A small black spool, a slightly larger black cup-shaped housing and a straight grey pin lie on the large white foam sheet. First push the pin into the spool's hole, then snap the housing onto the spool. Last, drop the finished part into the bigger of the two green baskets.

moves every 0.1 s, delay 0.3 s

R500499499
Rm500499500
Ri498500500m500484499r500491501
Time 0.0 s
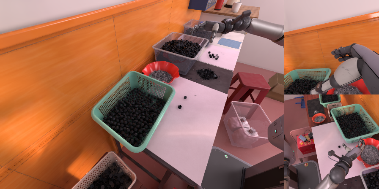C546 R569553397433540437427476564081t513490603i518589604m503590605r489590602e687561396

Ri496500500m500463488r500464495
Ri496500500m501452468r502446473
Ri497500500m502463463r502455456
Rm502482471r502478459
R499500499m501495487r501496477
Rm500498494
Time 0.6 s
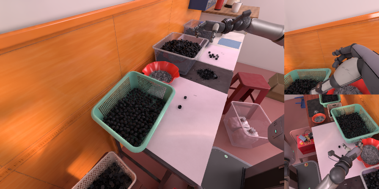C546 R569553397433540437427476564065t513490603i514589604m504546586r490545589e687561396

Rt500501500m500500496r500500497
R500501498501501499500t500509501i500492501
R500503496502502497500t500512501i500489501
R500508493505505494500t500515501i500487501e503493496
R500513491507508490500t500513500i500487500e503489494
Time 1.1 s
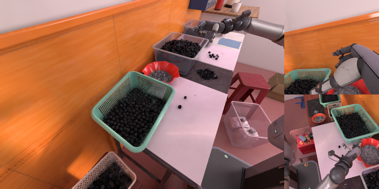C546 R569553397433540437427476564060t513490603i513589604m505536564r492534556e686561396

R500517489509510488500t500513500i500487500e503484492
R500519489510511486500t500512500i500488500e501480490
R499520488511511485500t500507500i500494500m500500499e499478490
R499520488511512485500t501521496i501481496m500500498r500500498e495478490
R499520488511512485500t500501500i500497500m500499500r501500500e492478490
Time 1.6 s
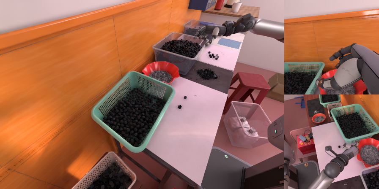C546 R569559394433553448431479569030t513510604i513568605m505537563r491534556e688557394

R499521488511512486500t500504499i500494499m500500501r501500500e489479491
R499521488511512486500t499493502i499507502m500500501r500500501e485480492
R498521488511512486500t500496501e481481493
R498521487511512485500e477481493
R498521487511512485500t500499500e473482492
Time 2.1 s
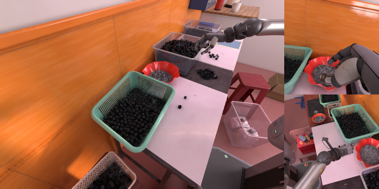C546 R569569390441575471439482578014t513521604i513557604m505536562r492534555e685547389

R498521488511512485500e471482492
R498521488511512486500e467484492
R498522488511512486500e464485491
R498522487511512486500e461485487
R498522487510512485500e459483482
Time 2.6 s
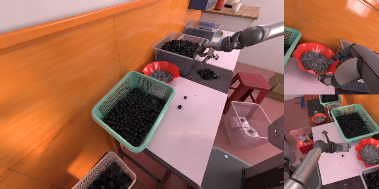C546 R569579386457590495451481585019t513517605i513561606m505537562r492534555e675539386

R497522487510512485500e457483477
R497524488510510486500e458487477
R498526490509509488500e460493480
R499529493506507491500
R499533496503504495500
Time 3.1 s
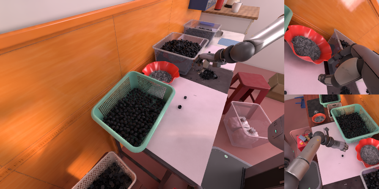C546 R569589382477596514462478590019t513518605i513562606m505537562r492534555e657531380

R499535498
R500535499
R500529499e484505496
R501522499500500500500e488503496
R500512499e492502497
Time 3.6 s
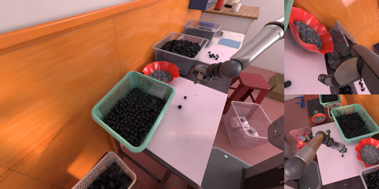C546 R568604379491597524467474591019t513518605i513562606m505537562r492534555e642531374

R500506499e496502500
hold
hold
hold
hold
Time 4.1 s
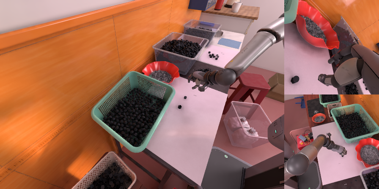C546 R569612379491597524467474591019t513518605i513562606m505537562r492534555e637532373

hold
R500498499
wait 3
R500500499499498501500
R501501498497496502500
R502502499493493505500
R503503499489490507500
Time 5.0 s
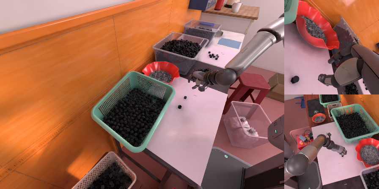C546 R569612379491597524467474591019t513518605i513562606m505537562r492534555e637532373

R503504499487487509500
R503505499486486509500
R503506498486486510500
R503506499486486510500
R503506499486486510500
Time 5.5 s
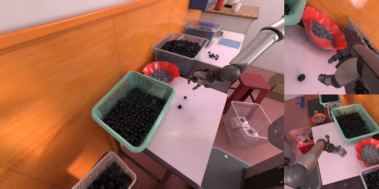C546 R569613378479597508456483588019t513518605i513562606m505537562r492534555e645534380

R503506499485486509500
R502506498485485509500
R502506499486485510500
R502506499486486510500
R502506499486486510500
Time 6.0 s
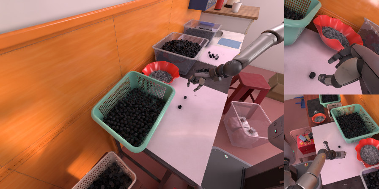C546 R570616377466592481439494579019t513518605i513562606m505537562r492534555e661544391

R501507498486486509500
R501507499487487509500
R501505499490490507500
R500502499493493505500
R500500499496496503500
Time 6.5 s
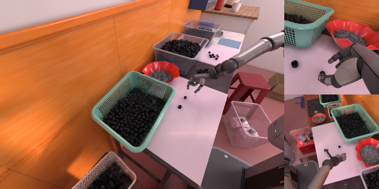C546 R571619376460579453423500564019t513518605i513562606m505537562r492534555e673555397

hold
hold
R500500499
hold
hold
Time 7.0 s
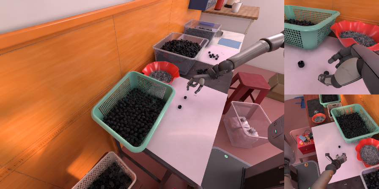C546 R571620376460572443418500557019t513518605i513562606m505537562r492534555e674556397

hold
R500500498
R500500497499499499500e499500500
R500500496499498499500e499500500
R500499495499498500500e499500500
R500499494499497500500e499500500
R500499493498497500500e500501501
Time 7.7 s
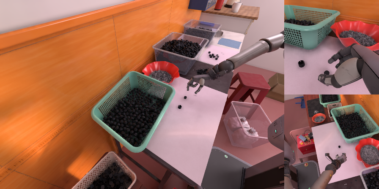C546 R571620375460572443418500557019t513518605i513562606m505537562r492534555e674557397

R500498493497496501500e500502501
R499497492497496502500
R499496492497497502500e498501500
R498496492497497503500e500502501
R497495492497497504500e499502501
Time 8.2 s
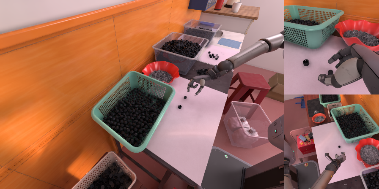C546 R571620373463570440416502554019t513518605i513562606m505537562r492534555e674557398

R496494494498498504500e499503501
R495493496498499504500e499502501
R495493498499500505500e499503501
R494494499499501505500e498503502
R494495501499501505500e499504500
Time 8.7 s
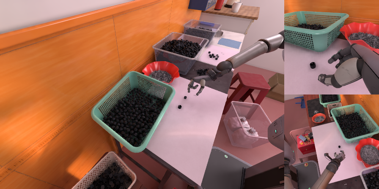C546 R570617370462565434413500549019t513518605i513562606m505537562r492534555e673558398

R494496503500502504500e499503502
R494497505501503503500e500503502
R495499506502504502500e499503501
R495501507502505501500e499503501
R496504507503505499500e498502501
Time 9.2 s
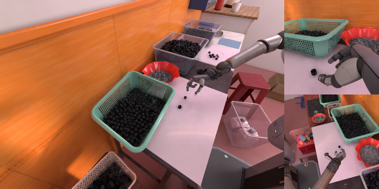C546 R567615370457561434414494550019t513518605i513562606m505537562r492534555e673559398

R498505507503505498500e499503501
R499506506503504497500e500502501
R500507505502503496500e499502501
R501507504502502496500e499502501
R502507502502501495500e500502501
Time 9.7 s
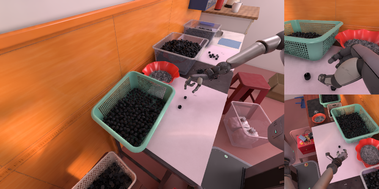C546 R565616373452563439417492556019t513518605i513562606m505537562r492534555e672560399

R503507501502501495500e501503501
R503507500501500496500e499500500
R502506500501500496500e499501500
R502505500e499501500
R502504499500500497500e499500500
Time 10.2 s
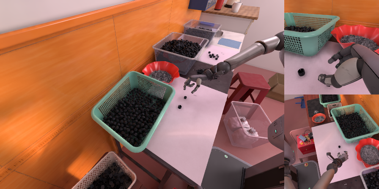C546 R566619375455568442419496558019t513518605i513562606m505537562r492534555e672561399

R502503498500499498500e499499500
R501502498500499498500
Re499500500
hold
hold
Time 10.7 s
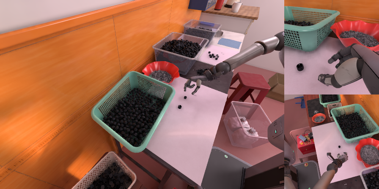C546 R567622376458570442419499558019t513518605i513562606m505537562r492534555e672561399

hold
hold
R499502500
R499505500
R498511501
R497516502
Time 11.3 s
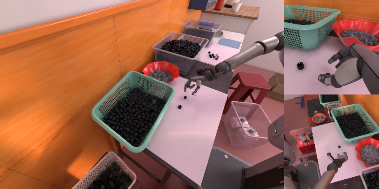C546 R567622375459571442418500558019t513518605i513562606m505537562r492534555e671561399

R496519502
R496519502
R497515501
R497510501
R498505500
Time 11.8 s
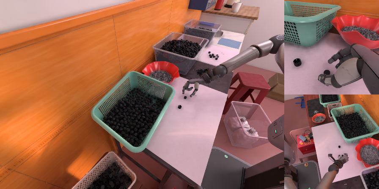C546 R566628376459570442418500558019t513518605i513562606m505537562r492534555e670566401

hold
R500500499
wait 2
R500500499
R500501499
R500502499
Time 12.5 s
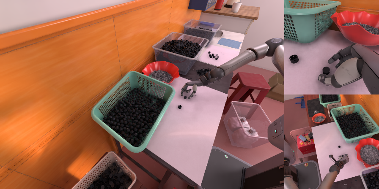C546 R566632377459571442418500558019t513518605i513562606m505537562r492534555e669570402

R500503499
R500503499
hold
R500501499
hold
hold
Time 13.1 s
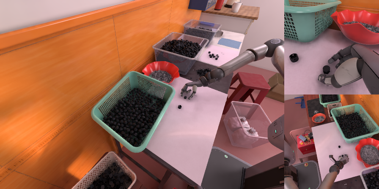C546 R566633377459570442418500558019t513518605i513562606m505537562r492534555e669571402

hold
Rt500505500i500495500
Rt500507500i500492500
Rt500504499i500496499m500500499r500500499
Rt500503500i500496500m499500500r500500501
Rt500504500i500495500m500500501r500500501
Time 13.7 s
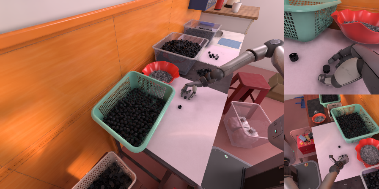C546 R566634377459571442418500558018t513518605i513561606m505537562r492534555e669572402

Rt500503500i500496500m500500501r500500501
Rt500504500i500496500
Ri500496499m500500499r500500499
Rm500500498r500500498
Rt500502499i501496499
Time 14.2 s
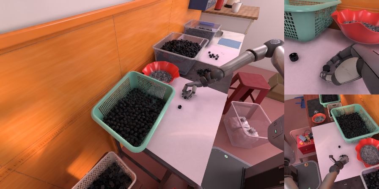C546 R566634377459571442418500558008t513524604i513554606m505536562r492534556e669572402

Rt500502499m500500498r500500498
Rm500500498r500500498
hold
hold
R500497499501499500500
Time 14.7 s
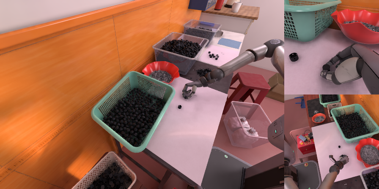C546 R566634377459571442418500558004t513527604i514549605m505537561r492534554e669572402

R500495499502499499500
R500493498506500496500
R500492497510500493500
R501493495513500491500
R502496495516500489500e486475493
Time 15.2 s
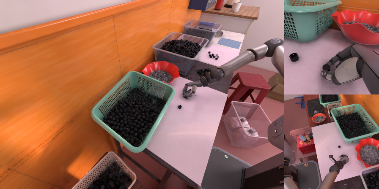C546 R566633377460571442418500557003t513527604i514549605m505537559r492534553e669571402

R502497495518500488500
R502498494518500487500
R501498494518500488500
R501498494518500488500
R502498494519500488500
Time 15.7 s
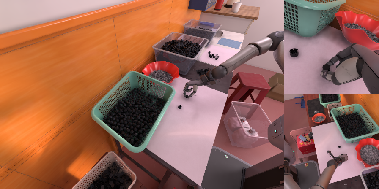C546 R567631376471586458418500557003t513527604i514549605m505537559r492534553e663560399

R502498494519500487500
R501499494518500487500
R501499494518500488500
R501499494518500488500e470484476
R501499494518500488500
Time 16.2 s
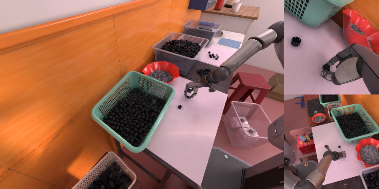C546 R568631374489598485418500557003t513527604i514549605m505537559r492534553e651547392

R501500494518500487500
R501500493518500487500
R501500493518500488500
R502501494518500488500
R502502494518500488500
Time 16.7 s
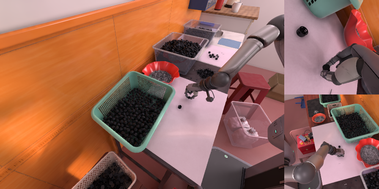C546 R569631373509599513418500558003t513527604i514549605m505537559r492534553e637540381

R501503494518500488500
R500504495518500488500
R500506496517500489500
R500506497513500491500
R500505498509500494500
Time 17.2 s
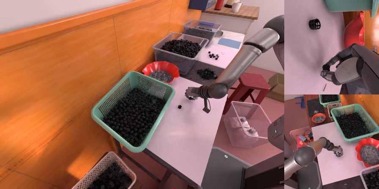C546 R570631371528588539418500558003t513527604i514549605m505537559r492534553e623538367

R500503499
R500501500502500499500
hold
hold
hold
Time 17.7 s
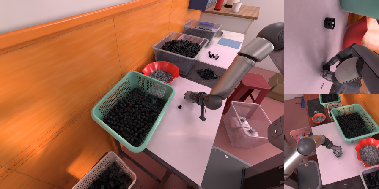C546 R571634371538575554418500558003t513527604i514549605m505537559r492534553e614541359

Rt501501500i500499500
Rt500501500i500499500
Rt500498500i500502500
Rt500497500i500503500
Rt500495500i500505500
Rt500493500i500509500m500500501r500500501
Ri499508500m500500502r500500502
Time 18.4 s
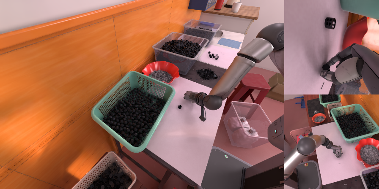C546 R570634371538575554418500558004t513526604i514549605m505537559r492534553e614541358

Ri499506500
Ri499503500m500500502r500500502
hold
hold
hold
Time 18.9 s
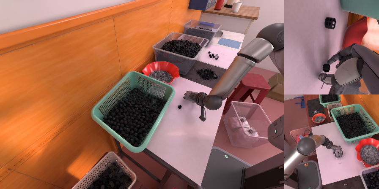C546 R570634371538575554418500558016t513519604i513559605m505537561r492534554e614541358

R500499499498500501500
R501498500495500503500
R501497501490500507500
R502497502486500510500
R502497502483500512500
R502496503482501512500
R502496503482501513500
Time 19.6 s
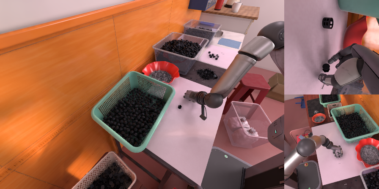C546 R570633371535579550418500558017t513519604i513560605m505537562r492534555e616540361

R501497503482501513500
R502497502481501513500
R502497502481500513500
R502498503481500513500e536512533
R502498503481500513500
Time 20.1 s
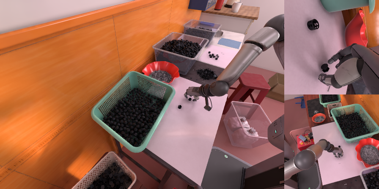C546 R571633372518595526419500558017t513519604i513560605m505537562r492534555e629538374

R502500503481501513500
R502500502482501513500
R502501502482500513500
R502502502481500513500
R502502503481500513500
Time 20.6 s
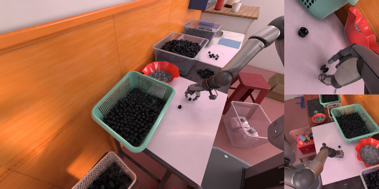C546 R571632372498600496419500559017t513519604i513560605m505537562r492534555e645543387

R502502502481500513500
R502502502482500514500
R502503502482500514500
R502503502482500513500
R501503501483500512500
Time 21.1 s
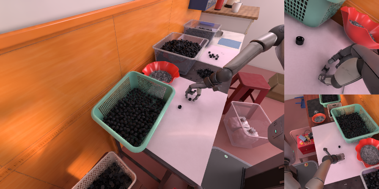C546 R571633373477592468419501559017t513519604i513560605m505537562r492534555e660555397

R501502501487500509500
R501501500491500507500
R500500500495500504500
hold
hold
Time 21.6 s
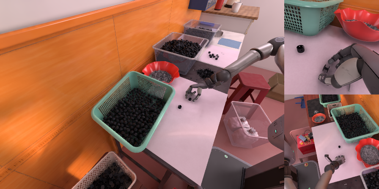C546 R571634373461574446419500559017t513519604i513560605m505537562r492534555e672570402

R500500499
hold
Rt500504500i500496500
Rt500508500i500492500
Rt500503500i500498500m500500499r500500499
Rt500501500i500498500m500500501r500500501
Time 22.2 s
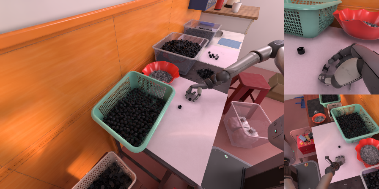C546 R571634373458570443419500559017t513519604i513560605m505537562r492534555e674573402

Rt499503500i500495500
Rt500503500i500495500m500500501r500500501
Ri500495500
Rt500499500i500499500
Rt500502500i500497499m500500498r500500498
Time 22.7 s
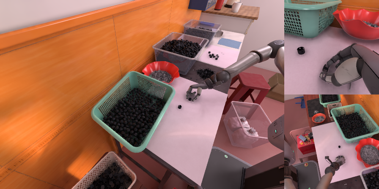C546 R571634373458570443419500559008t513524604i513554606m505536563r492534556e674573402

Ri500499500m500500499r500500499
Ri500497499
Rm500500499r500500499
Ri501496499m500500498r500500498
hold
